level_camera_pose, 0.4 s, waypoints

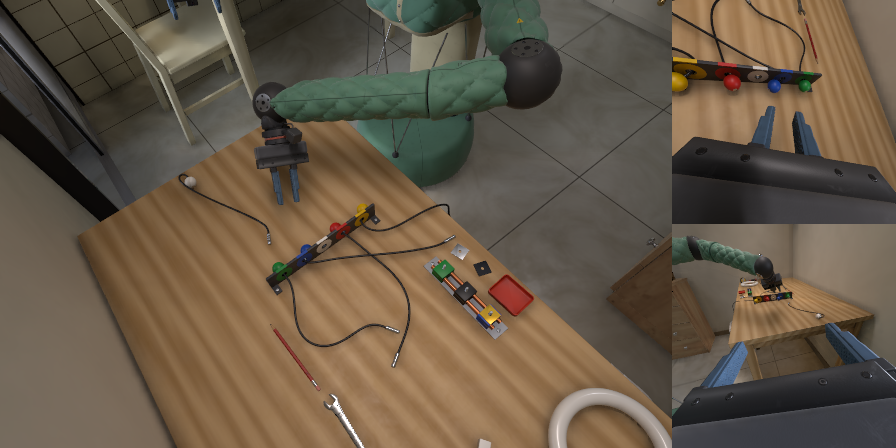R -458 695 1117, 35 15 -92, -91 -18 -38, 110. L -187 791 536, 7 66 -75, -93 -23 -29, 26. Camera 1642, -9 86 50, 100 10 0
R385674529535515408409482462110 L453698384507566425407477471026

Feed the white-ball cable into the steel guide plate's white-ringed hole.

L436705386513559420402497482026
